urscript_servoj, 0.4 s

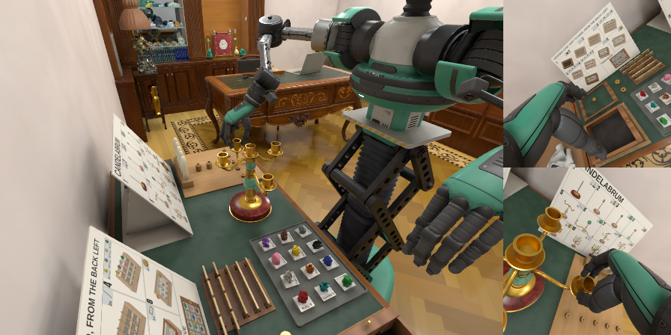R joints 100 54 -116 121 46 -67 90, 468 -169 197, -1 0 -100, 99 -15 -1, 27, tips 15 27 124, 24 68 126, 5 69 125, -10 43 56, -22 42 51. L joints 120 107 -109 123 76 -66 18, 395 429 315, 0 1 -100, -100 0 0, 96, tips 15 12 123, 21 -106 124, 4 -106 125, -13 -107 122, -28 -104 102. Torso joints 343. Base. Camera 734 544 579, -35 -77 -53, -91 41 0
servoj([1.7534, 0.9376, -2.0183, 2.1068, 0.7954, -1.1637, 1.5698]) # right
rq_move(184) # right
set_thumb([0.015, 0.027, 0.124]) # right
set_index([0.024, 0.068, 0.126]) # right
set_middle([0.005, 0.069, 0.125]) # right
set_ring([-0.010, 0.043, 0.056]) # right
set_little([-0.022, 0.042, 0.051]) # right
servoj([2.0988, 1.8697, -1.9038, 2.1438, 1.3304, -1.1462, 0.3137]) # left
rq_move(0) # left
set_thumb([0.015, 0.012, 0.123]) # left
set_index([0.021, -0.106, 0.124]) # left
set_middle([0.004, -0.106, 0.125]) # left
set_ring([-0.013, -0.107, 0.122]) # left
set_little([-0.028, -0.104, 0.102]) # left
set_torso([0.343])
set_base([0.000, 0.000, 0.0000])

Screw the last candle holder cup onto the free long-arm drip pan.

servoj([1.8778, 1.0633, -2.1715, 2.0130, 1.2003, -0.6021, 0.5469]) # right
rq_move(183) # right
set_middle([0.005, 0.068, 0.125]) # right
set_ring([-0.011, 0.042, 0.056]) # right
servoj([2.0947, 1.8714, -1.9094, 2.1446, 1.3253, -1.1394, 0.3145]) # left
set_torso([0.345])
set_base([0.000, 0.000, -0.0002])
